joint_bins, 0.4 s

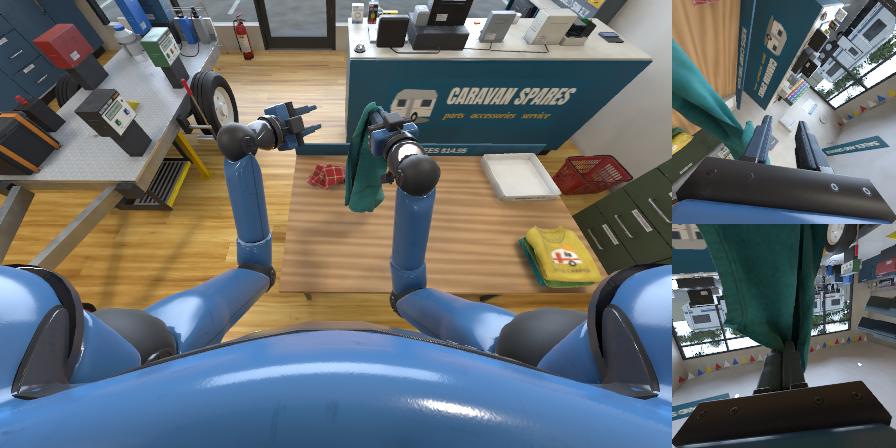R joints -12 16 138 1 -70 -5, 598 -100 531, 97 23 -11, -24 97 -8, 6. L joints -3 25 125 34 -81 -77, 626 61 503, 75 -60 -28, 50 24 83, 34. Torso joints 761. Base. Head 0 60. Camera 97 0 870, 50 0 -87, 0 -100 0

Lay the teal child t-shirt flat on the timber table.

129 129 128 131 127 128 11 131 126 131 132 126 126 92 128 128 128 128 128 128
